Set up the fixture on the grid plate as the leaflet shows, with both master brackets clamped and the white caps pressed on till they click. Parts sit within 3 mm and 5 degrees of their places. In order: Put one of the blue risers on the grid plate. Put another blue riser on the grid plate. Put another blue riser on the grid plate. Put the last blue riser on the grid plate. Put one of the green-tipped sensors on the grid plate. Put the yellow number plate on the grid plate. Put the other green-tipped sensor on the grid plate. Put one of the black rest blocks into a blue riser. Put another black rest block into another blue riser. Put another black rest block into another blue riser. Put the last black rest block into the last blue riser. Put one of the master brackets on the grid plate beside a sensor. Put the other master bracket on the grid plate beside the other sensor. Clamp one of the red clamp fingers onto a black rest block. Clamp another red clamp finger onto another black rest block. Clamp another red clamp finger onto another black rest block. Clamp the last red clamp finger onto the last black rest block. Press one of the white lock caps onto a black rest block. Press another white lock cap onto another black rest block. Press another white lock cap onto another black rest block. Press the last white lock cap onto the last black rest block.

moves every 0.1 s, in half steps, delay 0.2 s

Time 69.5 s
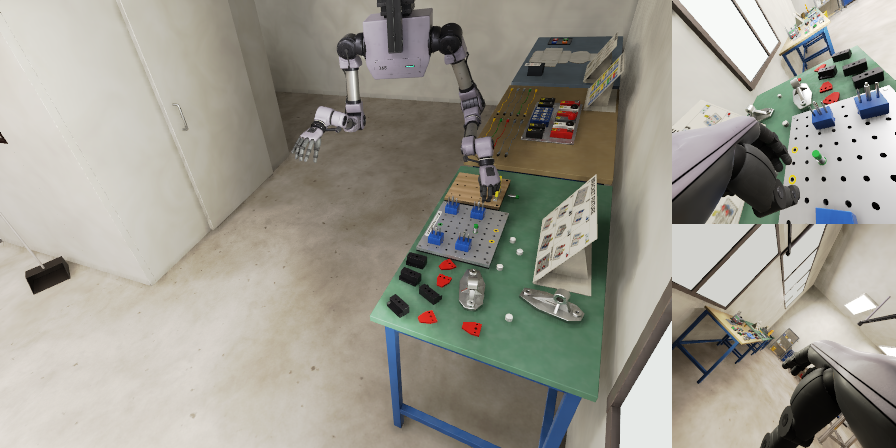C536 R443686619468584456471447420096t515488623i526605624m505606625r484606622l460602603e496694725 L627752610499600498499502600026t515474624i522433625m505433625r489460566l473463559e638688713

L546496565500460498500
L544500562500462498500
L546500565502462499500
L546502565502462500500
L546504565500460500500
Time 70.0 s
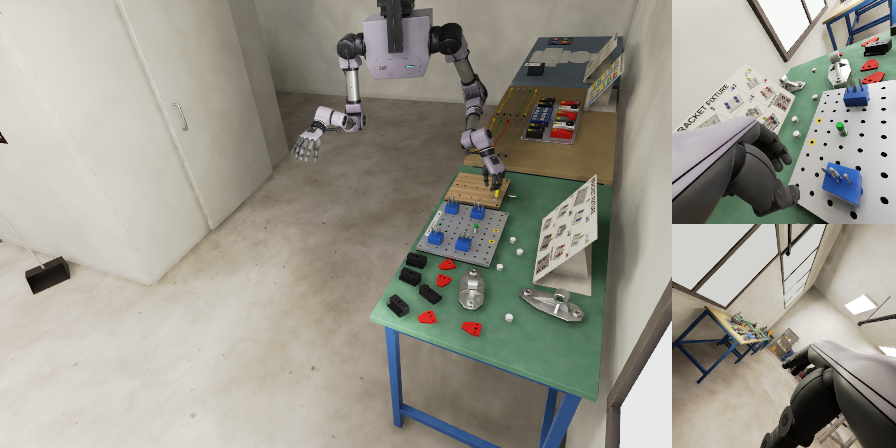C536 R443686619468584456471447420096t515488623i526605624m505606625r484606622l460602603e496694725 L639750627500600499464501593026t515474624i522433625m505433625r489460566l473463560e645681727

L546504563500460498500
L544504562500462498500
L544506562502462500500
L544508562502462500500
L538510555502466500500
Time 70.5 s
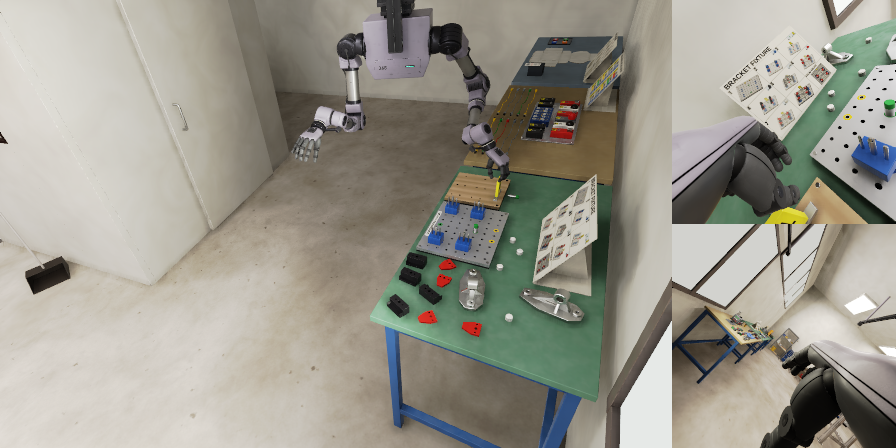C536 R443686619468584456471447420096t515488623i526605624m505606625r484606622l460602603e496694725 L651751645500600499433501574026t515474624i522433625m505433625r489460566l473463560e650673737

L532514547500472498500
L523516532500478498500
L516518520502484500500
L508512510502490500500
hold
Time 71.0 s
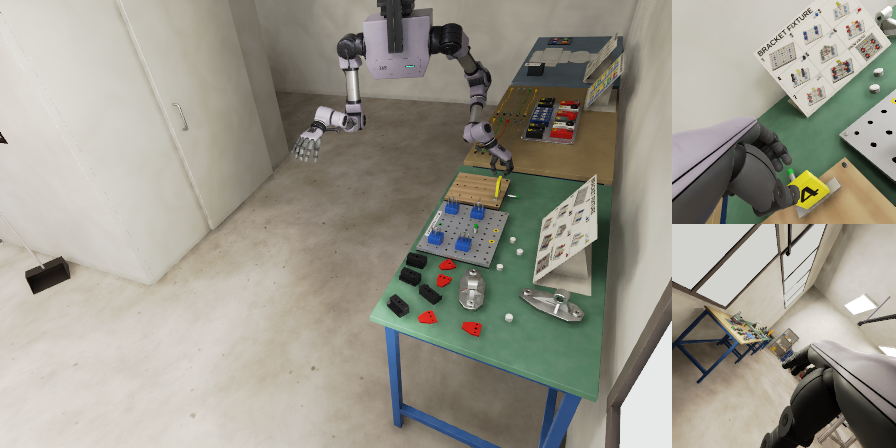C536 R443686619468584456471447420096t515488623i526605624m505606625r484606622l460602603e496694725 L660754657500600500416500554026t515474624i522433625m505433625r489460566l473463560e653669742

hold
hold
L500518500
L500536500
L498542500498500501500
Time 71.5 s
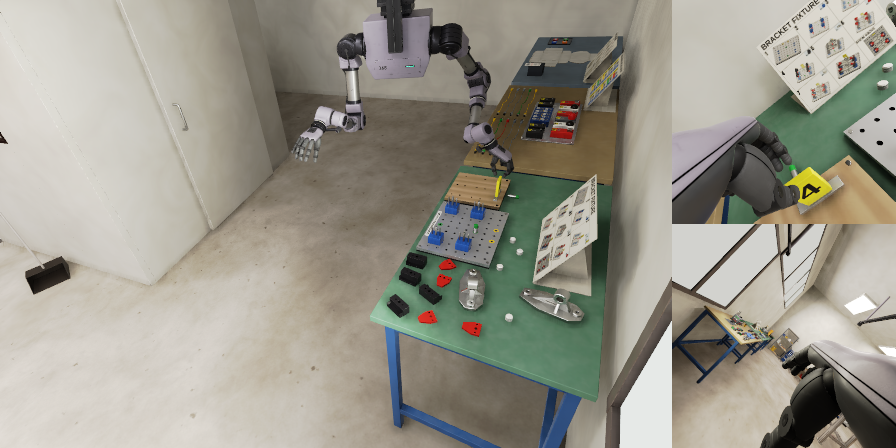C536 R443686619468584456471447420096t515488623i526605624m505606625r484606622l460602603e496694725 L660756658500600500414500552026t515474624i522433625m505433625r489460566l473463560e652669742

L500536500
L500532502
L500528500
L500518500
L500506500
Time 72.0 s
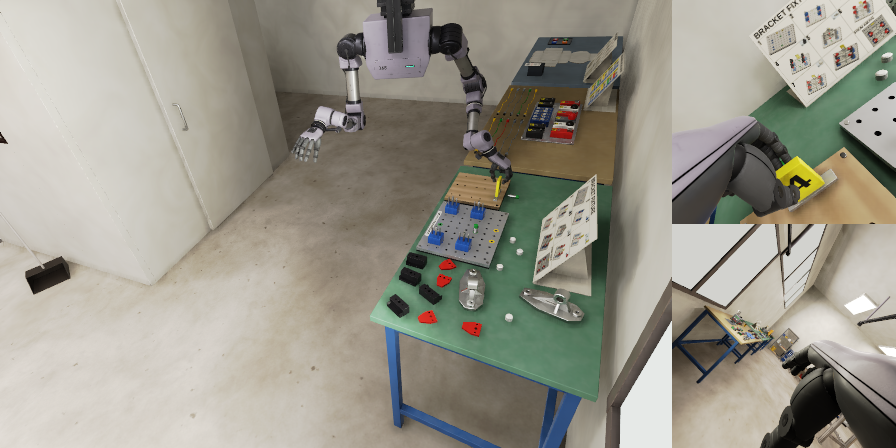C536 R443686619468584456471447420096t515488623i526605624m505606625r484606622l460602603e496694725 L660766658500600499414500551026t515474624i522433625m505433625r489460566l473463560e647674740

hold
hold
Lt500496500i500503500m500503500
Lt500494500i500504500m500504500
Lt500494500i500504500m500504500
Lt500495500i500504500m500504500
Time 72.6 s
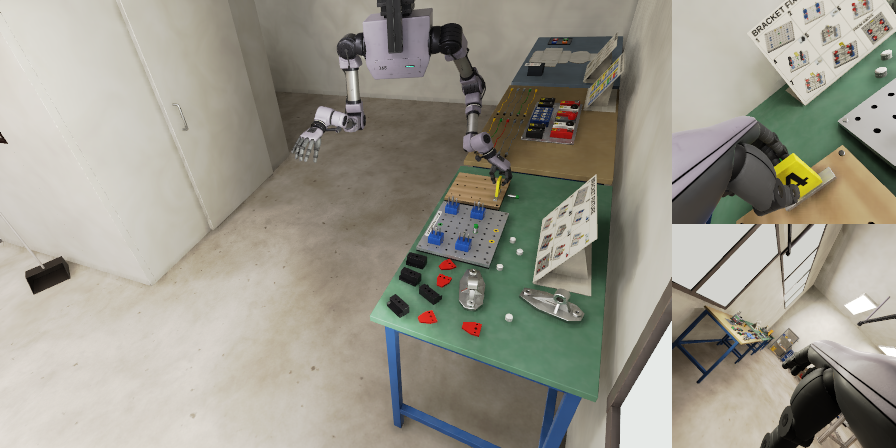C536 R443686619468584456471447420096t515488623i526605624m505606625r484606622l460602603e496694725 L660767658500600499414500552023t515472625i522434625m505434625r489460566l473463560e645675740

Lt500495500i500504500m500504500
Lt500495500i500504500m500505500
Lt500495500i500504500m500505500
Lt500500499i500505500m500499500
Lt501493498i500502499m500503499r500500499
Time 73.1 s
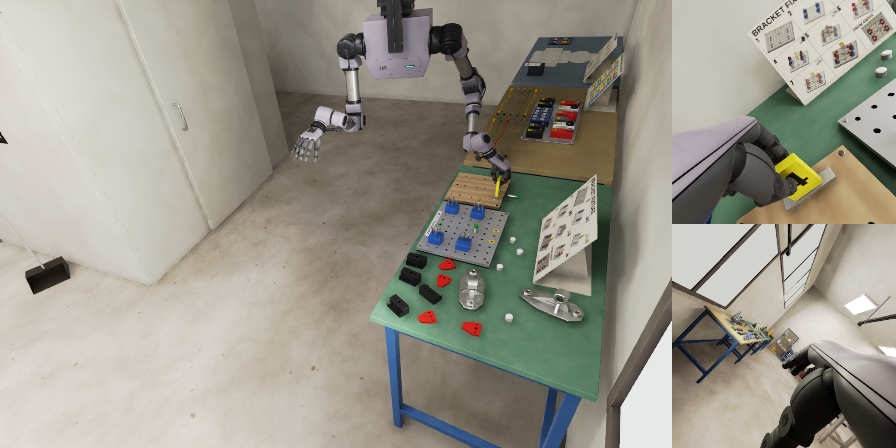C536 R443686619468584456471447420096t515488623i526605624m505606625r484606622l460602603e496694725 L660767658500600499414500552010t515465625i522440625m505440625r489460566l473463560e645675740

Lt502479492i499508497m500509496r500500497l500500498
Lt504467485i499514494m500515493
Lt505464482i499517493m500517491r500500497l500500497
Lt505466482i499518492r500500497
Lr500500497l500500498
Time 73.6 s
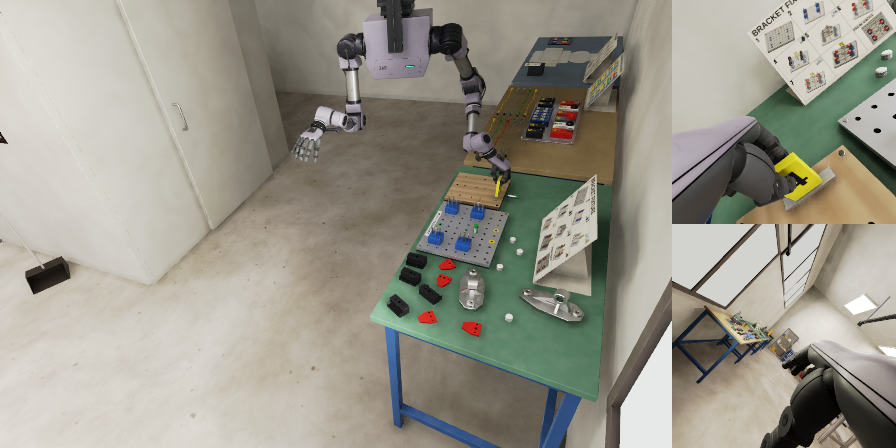C536 R443686619468584456471447420096t515488623i526605624m505606625r484606622l460602603e496694725 L660767658500600499414500552006t515462624i521441625m505441625r489460564l473463558e645675740

Lt505467483m500518491r500500497l500500498
Lr500499497l500500498
hold
L500490500r500499497l500499498
L500472500
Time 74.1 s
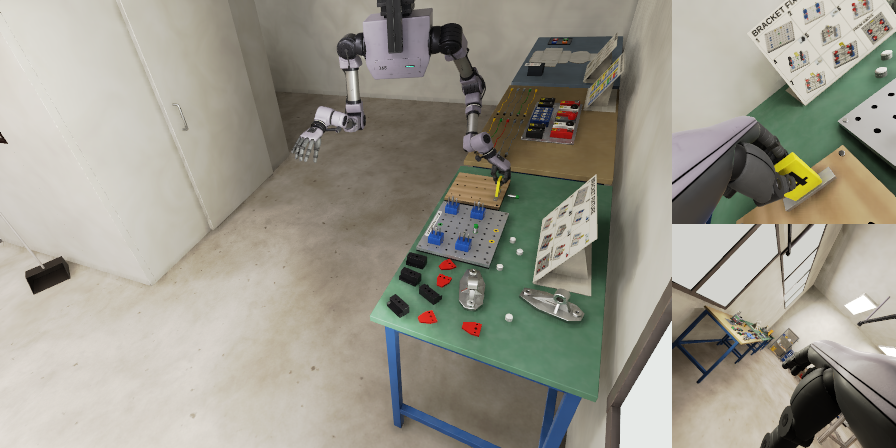C536 R443686619468584456471447420096t515488623i526605624m505606625r484606622l460602603e496694725 L660767658500600499414500552006t515462624i521441625m505441625r488459559l473463554e645675740

L497458489
L489452469r500499499l500499498
L479460443
L470472421
L465482409
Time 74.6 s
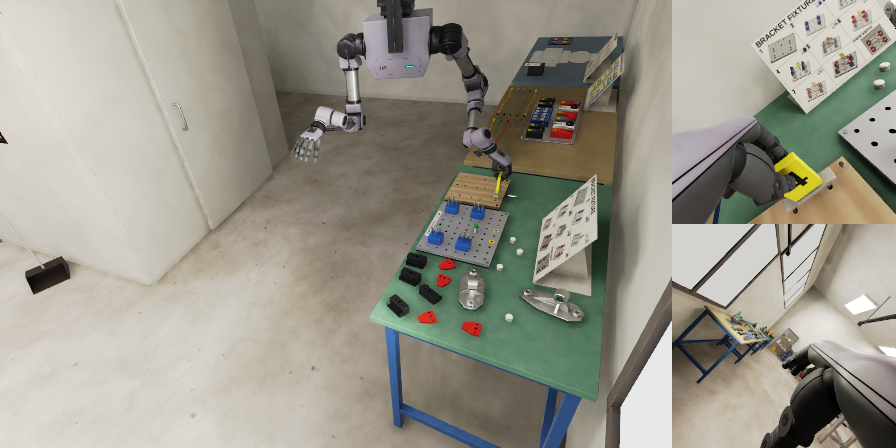C536 R443686619468584456471447420096t515488623i526605624m505606625r484606622l460602603e496694725 L658758653500600499414500552006t515462624i521441625m505441625r488458556l473461552e649673740

L462488402
L464492405500498498500
L464494405
L464496403
L466498405
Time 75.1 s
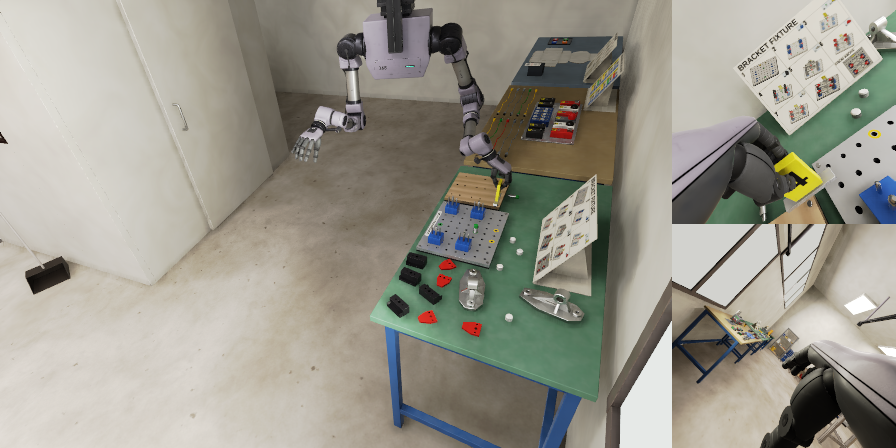C536 R443686619468584456471447420096t515488623i526605624m505606625r484606622l460602603e496694725 L649755629500600500414500551006t515462624i521441625m505441625r488457556l472461551e639685723

L463500406
L463502406
L465502407
L467504407
L469508418
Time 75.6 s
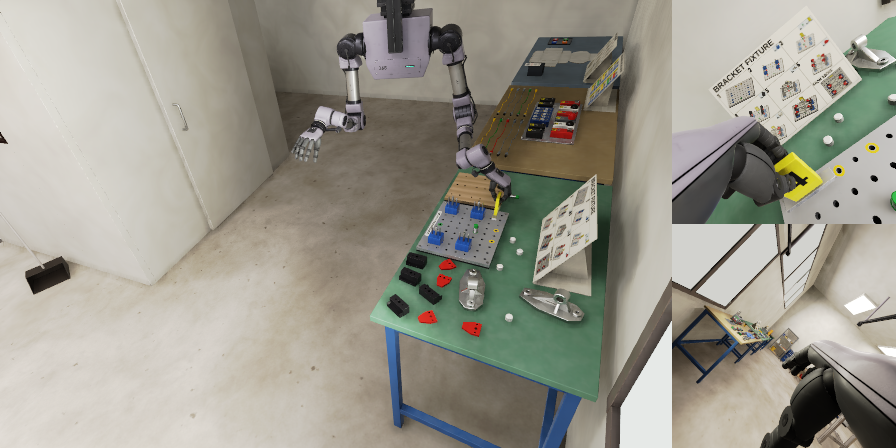C536 R443686619468584456471447420096t515488623i526605624m505606625r484606622l460602603e496694725 L640755604500600500414500551006t515462624i521441625m505441625r488457556l472461551e625692700

L474510432500500500500
L479514445
L485518459
L491516477
hold
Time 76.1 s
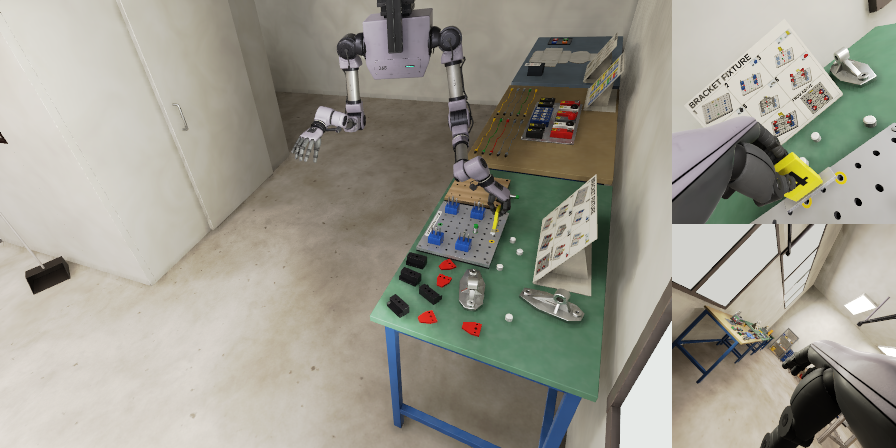C536 R443686619468584456471447420096t515488623i526605624m505606625r484606622l460602603e496694725 L633758585500600500414500551006t515462624i521441625m505441625r488457556l472461551e614690678

L500502500
hold
hold
hold
L500510500499502498500
L498520500497504495500
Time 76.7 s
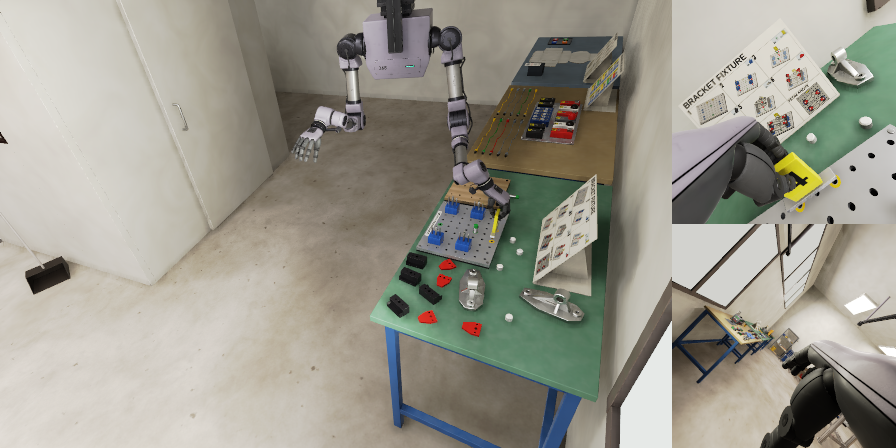C536 R443686619468584456471447420096t515488623i526605624m505606625r484606622l460602603e496694725 L632760583500600500414500551006t515462624i521441625m505441625r488457556l472461551e612689675

L496524499497502495500
L498522500
L500512500t506467484m500518490l500499500
hold
hold
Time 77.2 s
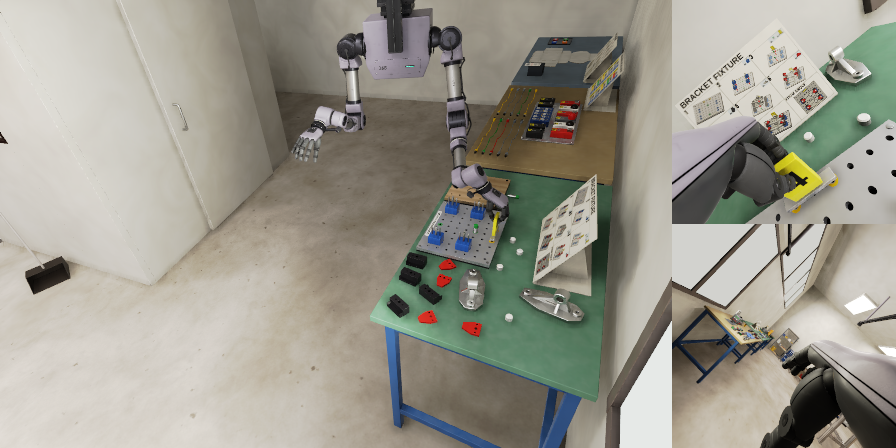C536 R443686619468584456471447420096t515488623i526605624m505606625r484606622l460602603e496694725 L632765583503600498415503552006t515462624i521441625m505441625r488457556l472461551e610689673

L500508500
L500514500
L500512500
hold
hold
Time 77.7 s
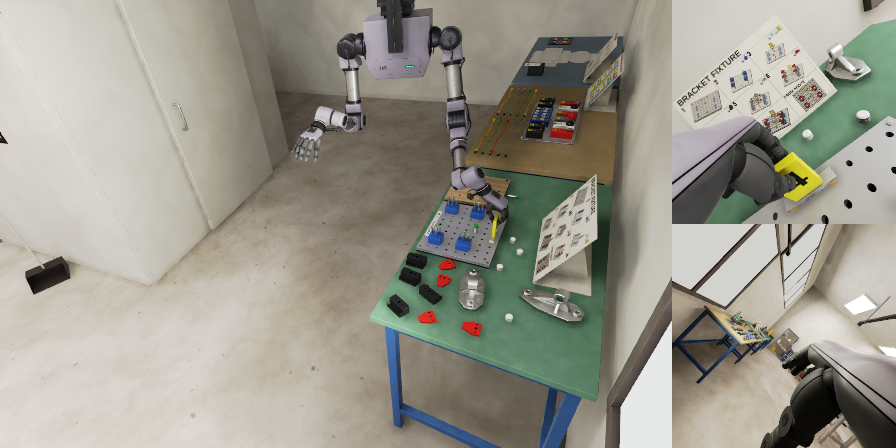C536 R443686619468584456471447420096t515488623i526605624m505606625r484606622l460602603e496694725 L632767583503600498415503552006t515462624i521441625m505442625r488457556l472460551e610689673

Lt504474489i499514495m500514493
Lt501491497i500505498m500505498
Lt500501500i500499500m500499500
hold
Li500499500m500499500
Lt500500499i500499500m500499500
Lt500502500i500497500m500497500
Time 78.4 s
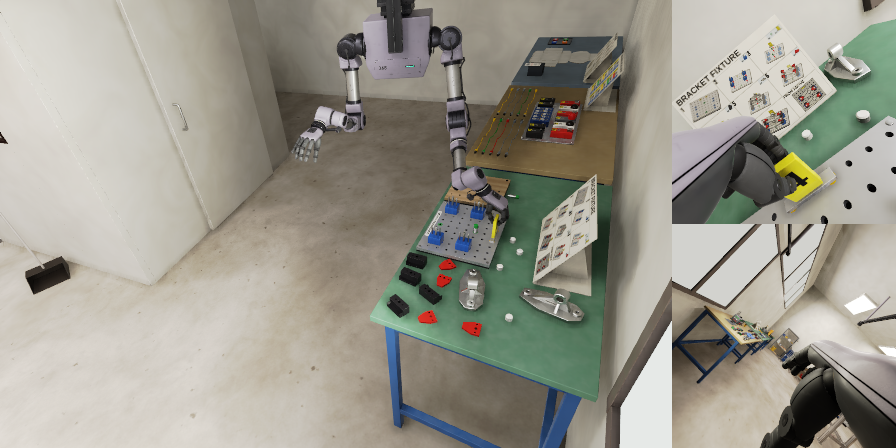C536 R443686619468584456471447420096t515488623i526605624m505606625r484606622l460602603e496694725 L632767583503600498415504552010t515465625i522440625m505440625r488457556l472460551e610689672

Lt500508500i501493500m500493500r500501503l500501502
Lt500510500i501492500m500493500r500502506l501502505
Lt500507500i500495500m500496500r500503507l501502506
Li500499500r500501506l500501505
Li500501500r500500504l500500503
Ll500500502
